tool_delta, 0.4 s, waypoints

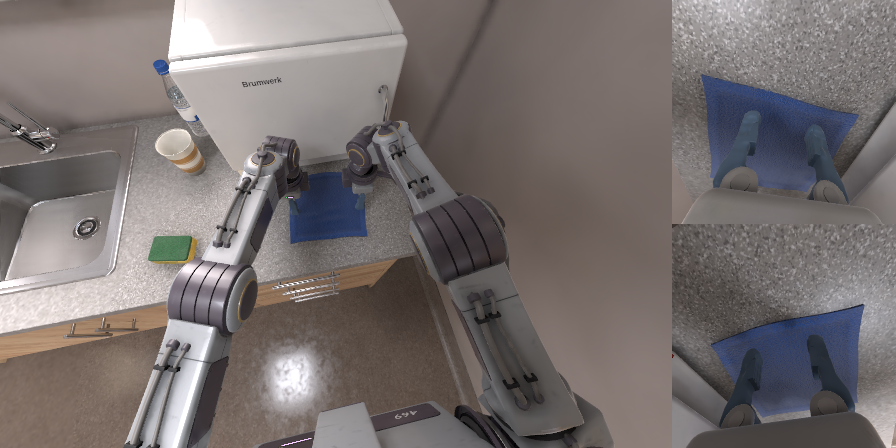R 60 546 319, 0 100 -1, 9 -1 -100, 50. L -108 546 303, 0 100 0, -10 0 100, 50. Base. Camera 1507, 0 92 39, 100 0 0

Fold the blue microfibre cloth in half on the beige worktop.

R494495535500500499500 L499503536500500499500
